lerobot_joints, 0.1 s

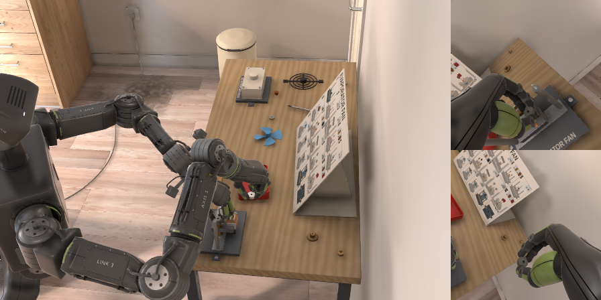R joints 89 47 -60 97 67 -91 39, 554 -231 1148, 0 0 -100, 100 9 0, 11, tips 14 35 125, 24 61 125, 6 61 125, -10 43 56, -22 42 51. L joints 81 11 -86 92 54 -66 48, 496 -103 956, 0 0 -100, -79 61 1, 11, tips 17 -35 123, 23 -61 125, 6 -60 125, -10 -40 63, -21 -39 56. Torso joints 437. Base. Camera 193 -1201 2193, 23 72 -65, 93 -35 -7
{"right_j1.pos": 88.9, "right_j2.pos": 46.9, "right_j3.pos": -59.7, "right_j4.pos": 97.0, "right_j5.pos": 67.3, "right_j6.pos": -91.1, "right_j7.pos": 38.7, "right_grip.pos": 12, "right_thumb_x.pos": 14.1, "right_thumb_y.pos": 34.6, "right_thumb_z.pos": 124.5, "right_index_x.pos": 23.5, "right_index_y.pos": 60.9, "right_index_z.pos": 125.2, "right_middle_x.pos": 5.7, "right_middle_y.pos": 60.5, "right_middle_z.pos": 125.0, "right_ring_x.pos": -9.9, "right_ring_y.pos": 43.3, "right_ring_z.pos": 55.5, "right_little_x.pos": -22.0, "right_little_y.pos": 42.2, "right_little_z.pos": 50.8, "left_j1.pos": 80.6, "left_j2.pos": 10.7, "left_j3.pos": -86.2, "left_j4.pos": 91.5, "left_j5.pos": 54.5, "left_j6.pos": -65.7, "left_j7.pos": 47.7, "left_grip.pos": 11, "left_thumb_x.pos": 17.4, "left_thumb_y.pos": -34.7, "left_thumb_z.pos": 123.5, "left_index_x.pos": 23.4, "left_index_y.pos": -60.9, "left_index_z.pos": 124.9, "left_middle_x.pos": 5.6, "left_middle_y.pos": -60.3, "left_middle_z.pos": 124.6, "left_ring_x.pos": -9.5, "left_ring_y.pos": -40.5, "left_ring_z.pos": 62.8, "left_little_x.pos": -20.6, "left_little_y.pos": -39.2, "left_little_z.pos": 56.3, "t1.pos": 436.5, "forward.pos": 0.0, "left.pos": 0.0, "turn_left.pos": 0.0}

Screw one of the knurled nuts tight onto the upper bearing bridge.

{"right_j1.pos": 88.8, "right_j2.pos": 47.1, "right_j3.pos": -59.7, "right_j4.pos": 97.0, "right_j5.pos": 67.4, "right_j6.pos": -91.1, "right_j7.pos": 38.5, "right_grip.pos": 0, "right_thumb_x.pos": 14.7, "right_thumb_y.pos": 44.6, "right_thumb_z.pos": 121.6, "right_index_x.pos": 22.4, "right_index_y.pos": 55.2, "right_index_z.pos": 123.4, "right_middle_x.pos": 5.7, "right_middle_y.pos": 56.5, "right_middle_z.pos": 123.5, "right_ring_x.pos": -10.0, "right_ring_y.pos": 43.5, "right_ring_z.pos": 55.4, "right_little_x.pos": -21.6, "right_little_y.pos": 42.3, "right_little_z.pos": 50.8, "left_j1.pos": 80.6, "left_j2.pos": 12.8, "left_j3.pos": -85.0, "left_j4.pos": 86.3, "left_j5.pos": 71.3, "left_j6.pos": -56.0, "left_j7.pos": 15.7, "left_grip.pos": 0, "left_thumb_x.pos": 15.3, "left_thumb_y.pos": -47.5, "left_thumb_z.pos": 119.6, "left_index_x.pos": 22.7, "left_index_y.pos": -53.8, "left_index_z.pos": 123.0, "left_middle_x.pos": 5.6, "left_middle_y.pos": -53.3, "left_middle_z.pos": 121.6, "left_ring_x.pos": -9.5, "left_ring_y.pos": -40.5, "left_ring_z.pos": 59.8, "left_little_x.pos": -20.2, "left_little_y.pos": -40.0, "left_little_z.pos": 54.8, "t1.pos": 436.4, "forward.pos": 0.2, "left.pos": 0.1, "turn_left.pos": 0.0}
